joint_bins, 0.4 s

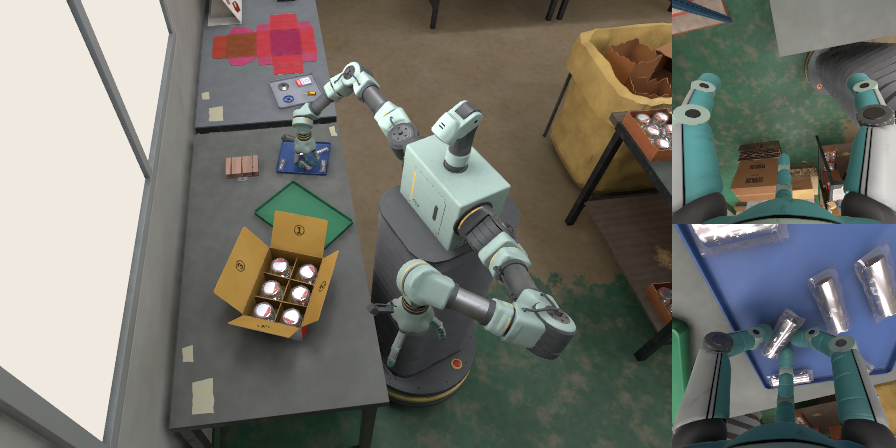R joints 62 98 -107 84 -94 54 -48, 204 -676 839, 0 0 -100, -96 -27 0, 21, tips 0 -24 146, 12 11 143, -12 11 143. L joints 138 62 -111 111 -108 129 -88, 383 343 1241, 0 0 -100, 0 -100 0, 142, tips 0 82 147, 71 -41 147, -71 -41 147. Torso joints 439. Base. Camera 773 745 2345, -28 -56 -78, -89 45 -1

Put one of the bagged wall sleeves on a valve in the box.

129 133 135 133 122 137 128 9 128 128 128 128 128 128 128 128 128 128 128 128 128 128 128 128 255 128 128 128 128 128 128 128 128 128 128 128 128 128
